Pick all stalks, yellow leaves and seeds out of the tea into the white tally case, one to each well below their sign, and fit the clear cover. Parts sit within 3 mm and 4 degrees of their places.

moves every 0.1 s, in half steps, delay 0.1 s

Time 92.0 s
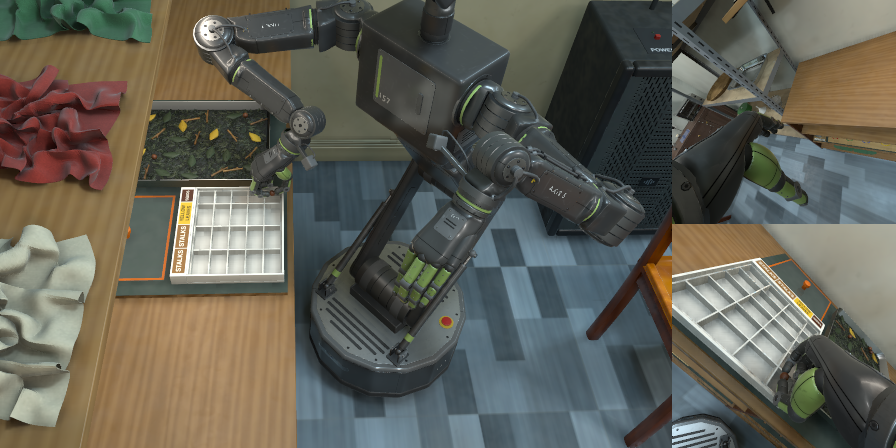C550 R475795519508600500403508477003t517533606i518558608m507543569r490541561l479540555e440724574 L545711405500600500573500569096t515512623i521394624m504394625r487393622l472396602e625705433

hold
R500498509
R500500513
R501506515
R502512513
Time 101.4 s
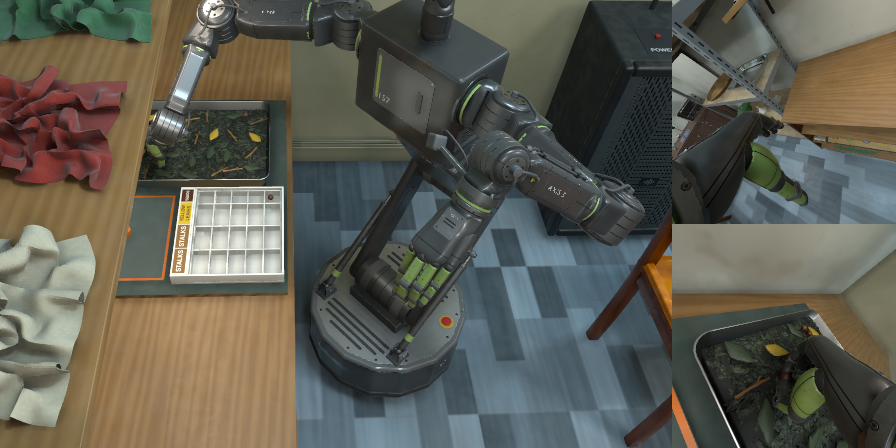C550 R398802551499600501445498583003t518533606i519558608m507543571r490540563l479539557e440724595 L544711406500600500573500569096t515512623i521394624m504394625r487393622l472396602e625705433

Ri500498499r500501498l500501498
R503496501m500500498
R513480496500494500500r500501499
R528464489500486500500
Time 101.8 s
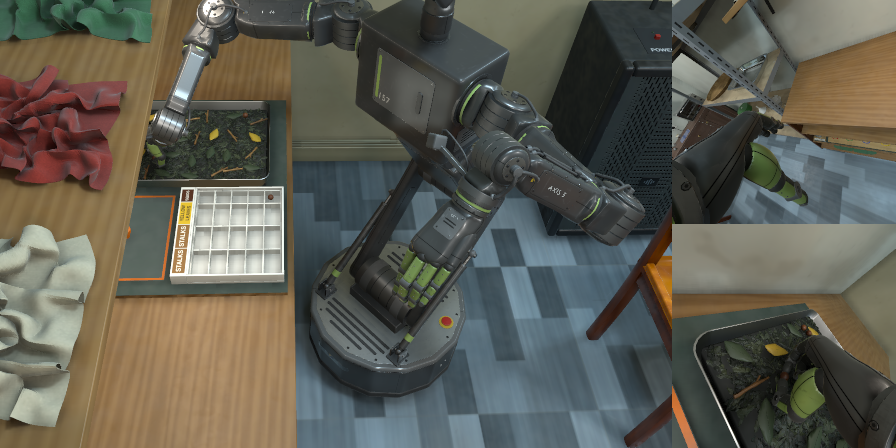C550 R400800551499600502443498582003t518533606i518558608m507543569r490541561l479540555e440724595 L544711406500600500573500569096t515512623i521394624m504394625r487393622l472396602e625705433

R550458480500474500500
R572460470500464500500
R586474461500456500500
R596492459500450500500
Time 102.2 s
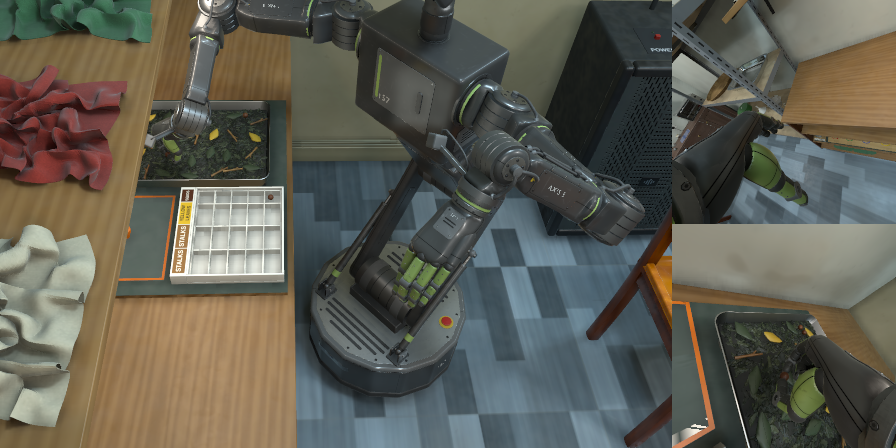C550 R414792544498600501424498565003t518533606i518558608m507543568r490541561l479540555e441720599 L544711406500600500573500569096t515512623i521394624m504394625r487393622l472396602e625705433

R597500458500448500500
R598500455502448499500
R600500454502448499500
R597500458500448500500e494498469
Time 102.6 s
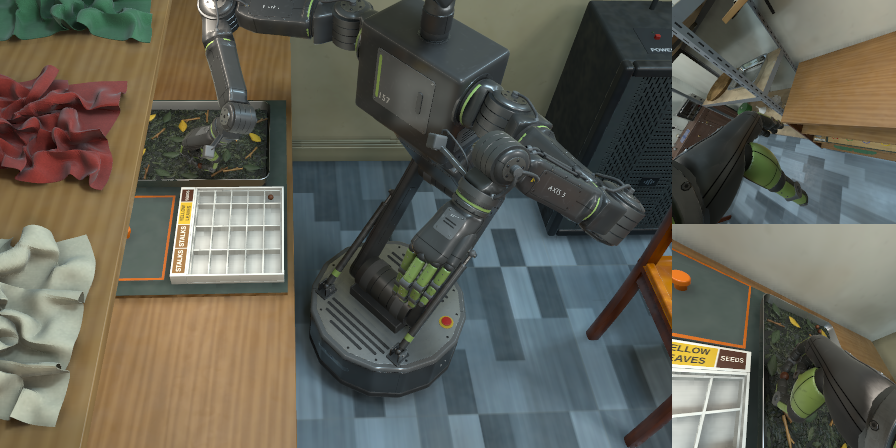C550 R435793534498600501405497531003t518533606i518558608m507543568r490541561l479540555e440721596 L544711406500600500573500569096t515512623i521394624m504394625r487393622l472396602e625705433

R597500458499448498500
R596500459499450498500
R590508461501452497500
R578516465500458500500
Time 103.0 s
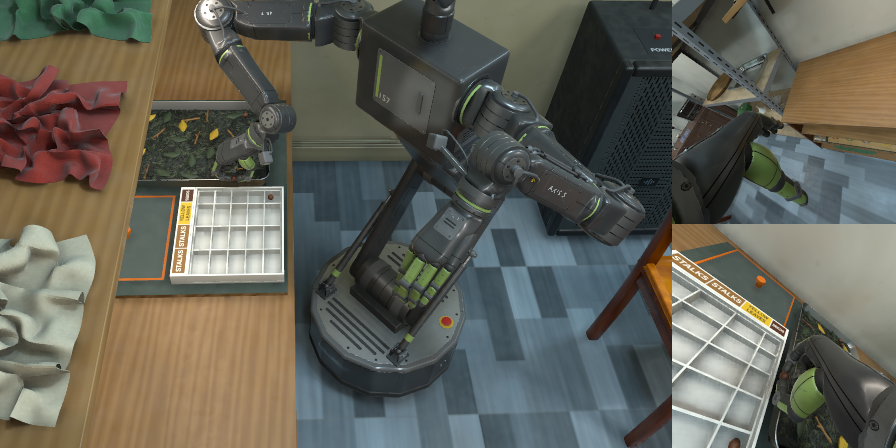C550 R456793525498600500400498493003t518533606i518558608m507543568r490541561l479540555e440722586 L545711406500600500573500569096t515512623i521394624m504394625r487393622l472396602e625705433

R559522474500470500500
R536522487499482498500
R516516497499492498500
R505510502
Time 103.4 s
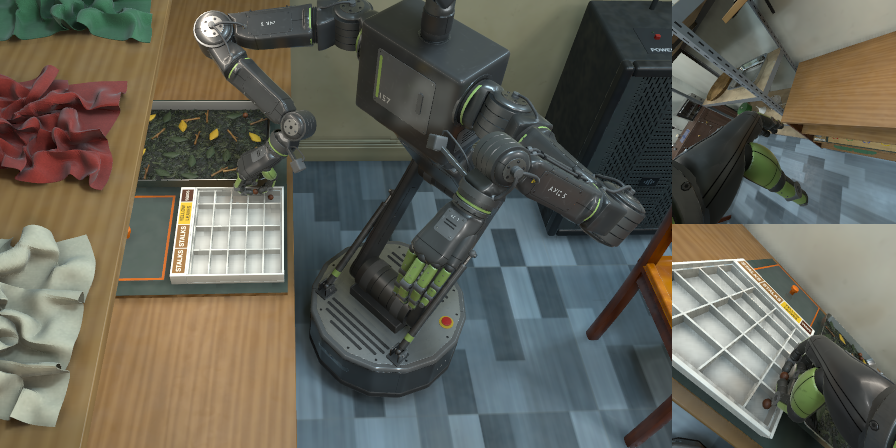C550 R465798521498600500403498477003t518533606i518558608m507543568r490541561l479540555e440726579 L544711405500600500573500569096t515512623i521394624m504394625r487393622l472396602e625705433

R499506503
R498504501
hold
hold
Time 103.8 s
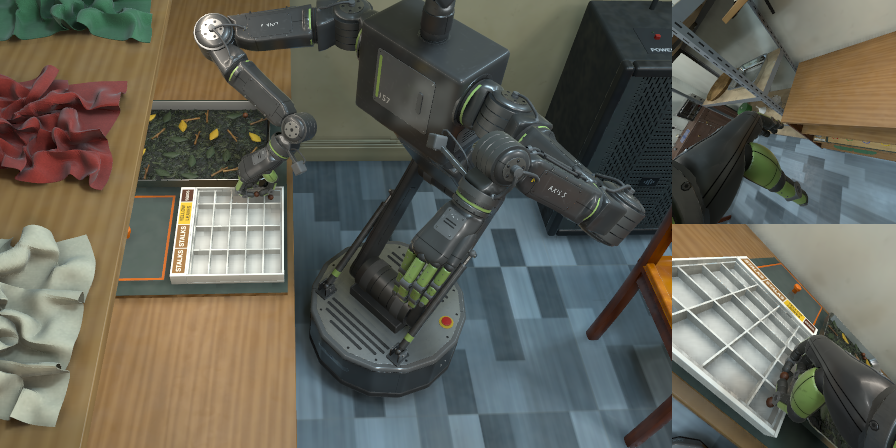C550 R465799521498600500403498477003t518533606i518558608m507543568r490541561l479540555e440726579 L544711405500600500573500569096t515512623i521394624m504394625r487393622l472396602e625705433

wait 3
R500500504
hold
R500498504
hold
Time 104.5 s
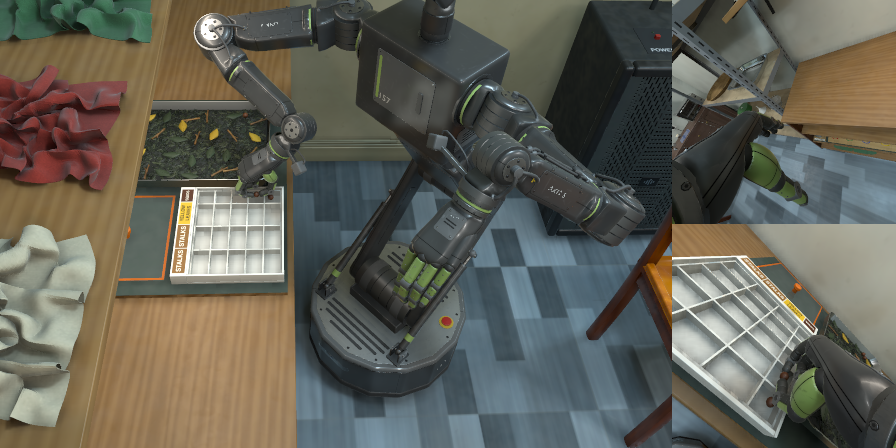C550 R465799521498600500403498477003t518533606i518558608m507543568r490541561l479540555e440726579 L544711405500600500573500569096t515512623i521394624m504394625r487393622l472396602e625705433

hold
Rt499501499
Rt499500500i500499500
Rt500499500i500501500
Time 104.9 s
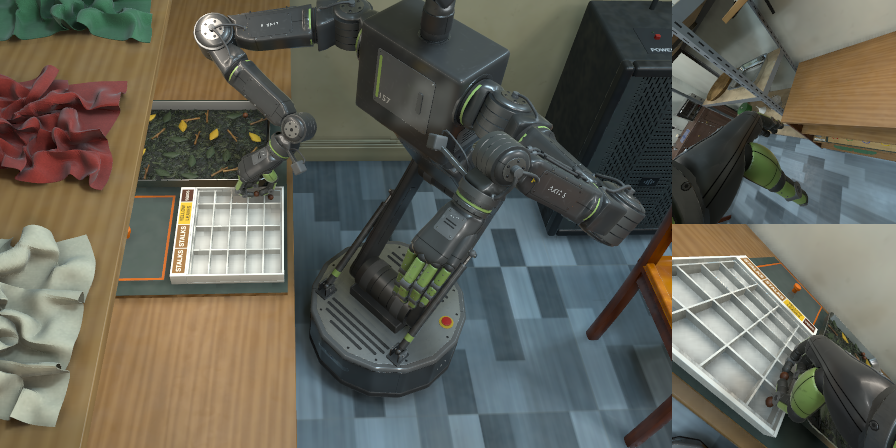C550 R465799521498600500403498477003t518533606i518558608m507543568r490541561l479540555e440726579 L544711405500600500573500569096t515512623i521394624m504394625r487393622l472396602e625705433

Rt501496501i500503500
Rt500494501i499505500
Rt500494500i499508500m500500503r500500502l500500502
Rt499498499i499506499m500500504l500499503
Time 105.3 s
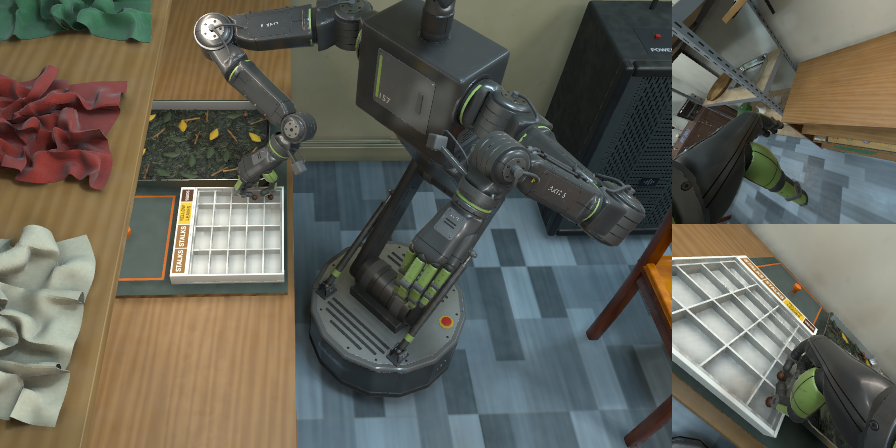C550 R465799521498600500403498477012t518527607i518564608m507543569r490541561l479540556e440726579 L544711405500600500573500569096t515512623i521394624m504394625r487393622l472396602e625705433

Ri500503499m500500504
Rm500500503r500500502l500499502
hold
Rr500500502l500500501
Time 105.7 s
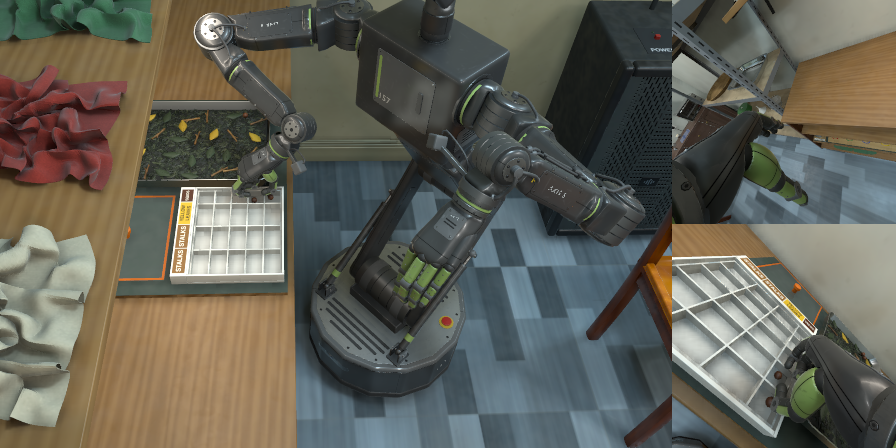C550 R465799521498600500403498477013t517527606i518567607m507543574r490541565l478539559e440726579 L544711405500600500573500569096t515512623i521394624m504394625r487393622l472396602e625705433

hold
Rr500499501
R501496502r500499501
R501490502
R499484503
R497482504
